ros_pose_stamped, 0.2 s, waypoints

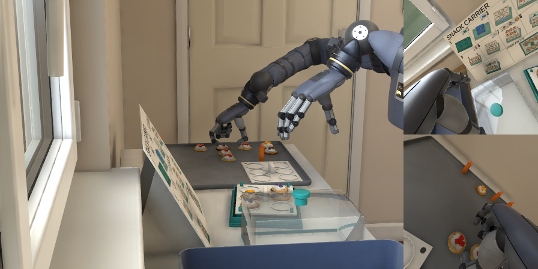R 527 -355 833, 0 0 -100, 100 -9 0, 35, tips 16 13 111, 15 82 113, 6 44 74, -10 40 66, -22 39 59. L 534 321 1052, 0 0 -100, -100 0 0, 96, tips 15 12 123, 21 -106 124, 4 -106 125, -13 -107 122, -28 -104 102. Base. Camera 1061 1617 1411, -21 -94 -26, -98 22 0
right_pose: {position: {x: 0.5267, y: -0.3550, z: 0.8335}, orientation: {x: 0.737, y: 0.676, z: 0.001, w: 0.002}}
right_gripper: {position: 0.0352}
right_thumb: {thumb_x: 0.0156, thumb_y: 0.0127, thumb_z: 0.1114}
right_index: {index_x: 0.0153, index_y: 0.0819, index_z: 0.1126}
right_middle: {middle_x: 0.0063, middle_y: 0.0438, middle_z: 0.0738}
right_ring: {ring_x: -0.0101, ring_y: 0.0402, ring_z: 0.0657}
right_little: {little_x: -0.0215, little_y: 0.0392, little_z: 0.0595}
left_pose: {position: {x: 0.5341, y: 0.3206, z: 1.0518}, orientation: {x: 0.708, y: -0.707, z: 0.000, w: 0.001}}
left_gripper: {position: 0.0960}
left_thumb: {thumb_x: 0.0151, thumb_y: 0.0120, thumb_z: 0.1231}
left_index: {index_x: 0.0211, index_y: -0.1057, index_z: 0.1242}
left_middle: {middle_x: 0.0040, middle_y: -0.1062, middle_z: 0.1253}
left_ring: {ring_x: -0.0125, ring_y: -0.1069, ring_z: 0.1216}
left_little: {little_x: -0.0281, little_y: -0.1044, little_z: 0.1022}
base: {forward: 0.0000, left: 0.0000, turn_left: 0.000}

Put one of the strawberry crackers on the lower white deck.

right_pose: {position: {x: 0.5268, y: -0.3550, z: 0.8313}, orientation: {x: 0.737, y: 0.676, z: 0.001, w: 0.003}}
right_gripper: {position: 0.0348}
right_thumb: {thumb_x: 0.0156, thumb_y: 0.0126, thumb_z: 0.1114}
right_index: {index_x: 0.0154, index_y: 0.0819, index_z: 0.1127}
right_middle: {middle_x: 0.0063, middle_y: 0.0438, middle_z: 0.0731}
right_ring: {ring_x: -0.0101, ring_y: 0.0401, ring_z: 0.0657}
right_little: {little_x: -0.0210, little_y: 0.0392, little_z: 0.0593}
base: {forward: 0.0001, left: 0.0000, turn_left: 0.000}
